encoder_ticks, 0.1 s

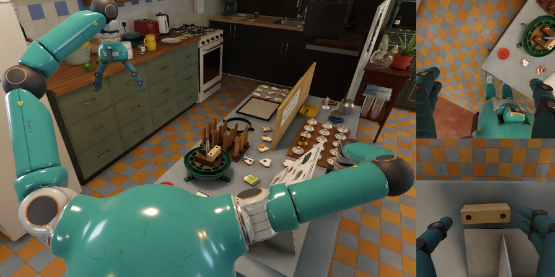R joints 79 112 -88 88 -68 64 18, 363 -620 45, 0 0 -100, -88 47 0, 98, tips 0 -58 146, 12 56 146, -12 57 147. L joints 149 56 -91 64 -55 115 -46, 486 168 454, 0 0 -100, 0 -100 0, 126, tips 0 75 145, 12 -74 147, -12 -74 147. Torso joints 436. Base. Camera -339 -113 803, 82 -2 -57, -2 -100 1
2941,3320,1047,3053,1270,2776,2254,98,0,-58,146,12,56,146,-12,57,147,3747,2683,1012,2771,1420,3357,1527,126,0,75,145,12,-74,147,-12,-74,147,436,0,0,2048

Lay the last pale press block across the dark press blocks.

2927,3304,1040,3051,1262,2752,2261,99,0,-59,145,12,57,146,-12,57,147,3747,2683,1012,2771,1420,3358,1527,126,0,75,145,12,-74,147,-12,-74,147,436,0,0,2048
